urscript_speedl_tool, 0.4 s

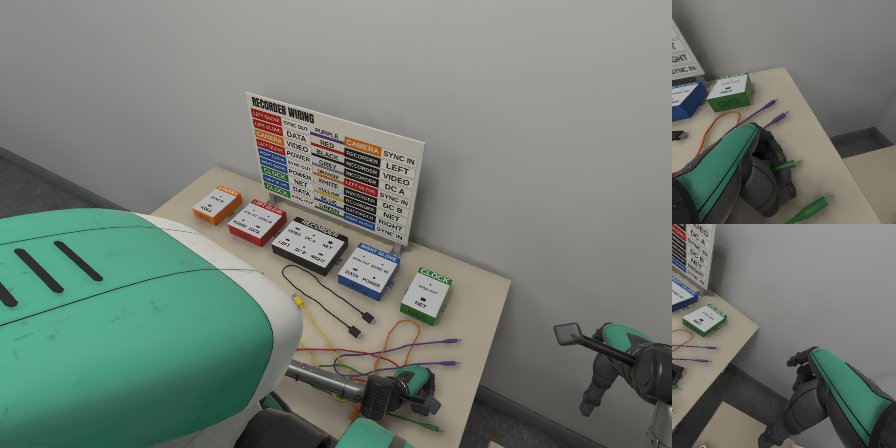R 381 575 258, 0 100 0, 51 0 86, 72, tips 15 -12 123, 15 105 124, 6 44 75, -10 40 66, -22 39 59. L 208 921 347, 44 88 -19, -40 1 -92, 1, tips 18 -34 106, 19 -57 108, 6 -44 74, -10 -40 66, -22 -38 60. Base. Camera 917, -1 70 71, 100 1 0

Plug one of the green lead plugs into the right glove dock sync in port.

speedl(in_tool([0.000, 0.000, 0.000, 0.00, 0.00, 0.00]), a=5) # right
rq_move(65) # right
set_thumb([0.000, 0.000, 0.000]) # right
set_index([0.000, 0.000, 0.000]) # right
set_middle([0.000, 0.000, 0.000]) # right
set_ring([0.000, 0.000, 0.000]) # right
set_little([0.000, 0.000, 0.000]) # right
speedl(in_tool([0.019, 0.000, -0.035, 0.00, 0.00, 0.00]), a=5) # left
rq_move(254) # left
set_thumb([0.002, -0.006, -0.003]) # left
set_index([0.002, 0.006, -0.004]) # left
set_middle([0.000, 0.000, -0.006]) # left
set_ring([0.000, 0.000, -0.005]) # left
set_little([0.002, -0.001, -0.005]) # left
set_base([0.000, 0.000, 0.000])
